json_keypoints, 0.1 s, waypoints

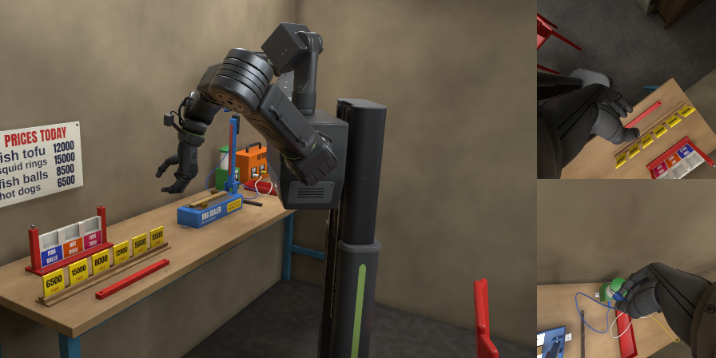R 209 -746 377, 2 22 -97, 20 -96 -22, 7, tips 14 29 104, 20 50 105, 4 47 105, -8 36 47, -19 36 43. L 413 104 302, 71 -34 -61, 45 -45 77, 26, tips 12 -20 105, 20 -59 105, 5 -58 105, -9 -34 56, -18 -33 50. Base. Camera 328 1279 627, -14 -96 -26, -99 14 4
{"right": {"points": [205.9, -772.8, 494.1, 206.0, -733.0, 380.1, 211.4, -758.8, 374.3], "thumb": [14.3, 29.0, 104.4], "index": [20.4, 49.7, 105.2], "middle": [4.3, 47.4, 104.9], "ring": [-8.3, 35.8, 47.0], "little": [-18.6, 35.6, 42.6]}, "left": {"points": [326.9, 144.3, 375.7, 423.0, 93.6, 319.7, 402.1, 114.5, 284.1], "thumb": [12.4, -19.5, 104.7], "index": [19.9, -58.5, 105.2], "middle": [5.0, -58.4, 105.5], "ring": [-8.5, -34.0, 55.5], "little": [-18.0, -32.5, 50.0]}, "base": [0.0, 0.0, 0.000]}

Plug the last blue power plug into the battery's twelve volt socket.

{"right": {"points": [206.3, -772.0, 494.4, 206.1, -736.1, 379.5, 210.4, -755.2, 375.2], "thumb": [17.0, 52.0, 94.3], "index": [17.9, 38.7, 101.0], "middle": [4.2, 38.2, 99.9], "ring": [-8.4, 35.0, 47.6], "little": [-18.3, 35.6, 42.6]}, "left": {"points": [326.5, 144.6, 375.2, 422.8, 93.5, 319.9, 402.0, 114.1, 284.1], "thumb": [12.5, -19.4, 104.6], "index": [19.9, -58.3, 105.2], "ring": [-8.6, -34.3, 54.7], "little": [-17.4, -32.6, 49.3]}, "base": [-52.3, -80.6, -0.031]}
